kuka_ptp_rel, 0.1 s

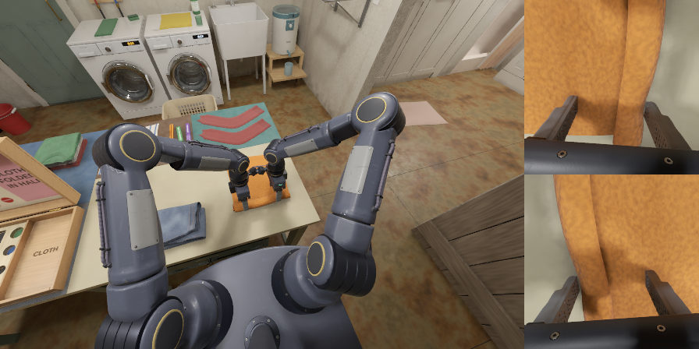R joints 23 51 30 108 -57 54 -43, 409 -186 842, -15 0 -99, 99 0 -15, 77. L joints -18 64 17 92 -38 51 -30, 407 -47 842, -15 0 -99, -99 1 15, 77. Torso joints 554. Base. Head -16 56. Camera 41 -21 1556, 54 -16 -83, -28 -96 0

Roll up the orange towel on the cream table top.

R: GRIP(79.5)
L: GRIP(77.0)
